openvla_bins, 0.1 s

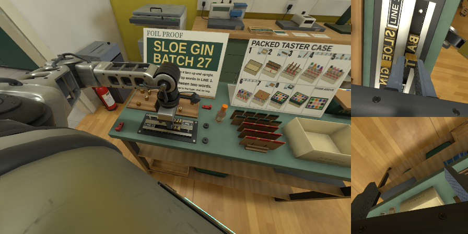R 418 155 129, 0 62 79, -85 -41 32, 110. L -21 25 471, 0 61 79, -19 78 -60, 18. Base. Head 31 52. Camera 453, 0 -62 -79

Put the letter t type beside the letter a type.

128 128 128 128 128 128 255 128 128 128 127 128 128 34 128 128 128 128 128
